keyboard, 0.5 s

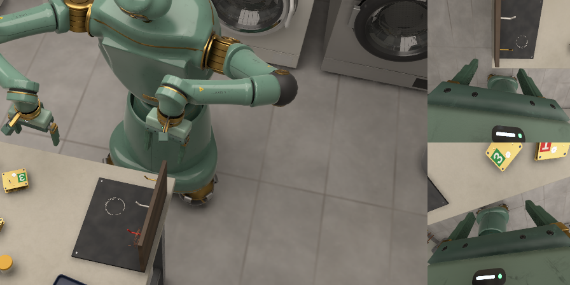R -424 1533 986, 0 100 0, -95 0 32, 110. L -50 1414 869, -11 97 -23, -92 -2 39, 86. Camera 1659, 5 84 54, 100 -6 0

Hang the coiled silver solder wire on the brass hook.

L> a109 f26 w3 k12 e4 j6 x4
